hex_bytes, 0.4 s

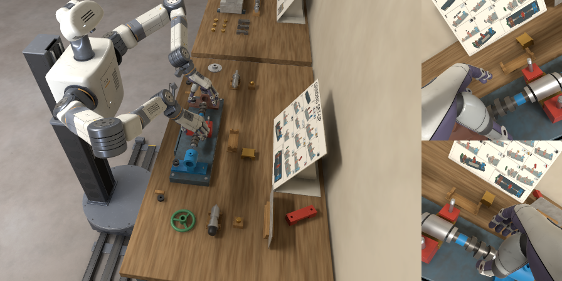R -67 997 964, 3 99 16, 99 0 -15, 61, tips 15 9 124, 21 84 125, 4 85 125, -13 84 122, -27 87 109. L -39 1001 1157, -3 98 -19, -99 0 15, 96, tips 15 12 123, 23 -105 124, 7 -106 125, -10 -40 68, -21 -39 63. Base. Camera 1145, 0 74 68, 100 0 0

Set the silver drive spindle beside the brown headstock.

8008008008008008005E68008008008008008008008008008008008008008008007877BA6E881C7DF7E731F7FF74F8138008A98078088997FD7FD7F17FA7FE7F77D3800800800
